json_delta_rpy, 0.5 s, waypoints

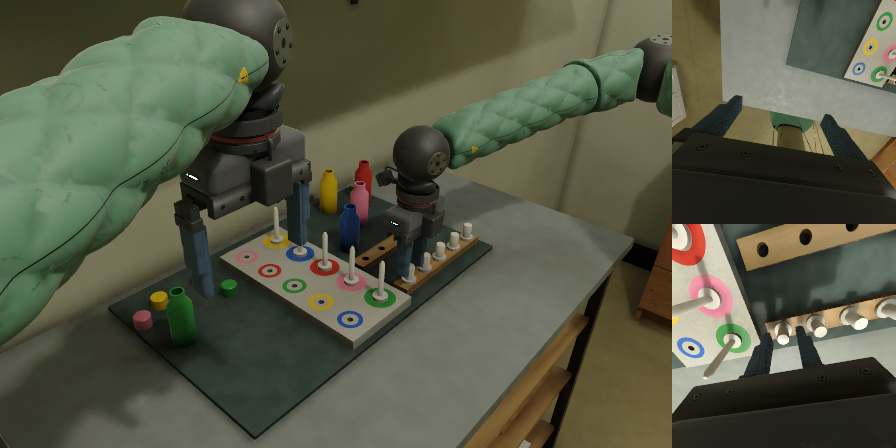R 665 -157 55, 0 0 -100, -1 -100 0, 33. L 597 239 301, 0 0 -100, 0 -100 0, 110. Base. Camera 236 523 610, 57 -64 -51, -74 -67 1

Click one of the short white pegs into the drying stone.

{"right": {"position": {"x": -0.2, "y": 0.0, "z": -13.8}, "rotation": {"roll": -0.3, "pitch": -0.3, "yaw": -0.5}}, "left": {"position": {"x": -1.1, "y": -0.9, "z": 1.0}, "rotation": {"roll": 0.0, "pitch": -0.1, "yaw": 0.0}}, "base": {"forward": 0.0, "left": 0.1, "turn_left": 0.1}}
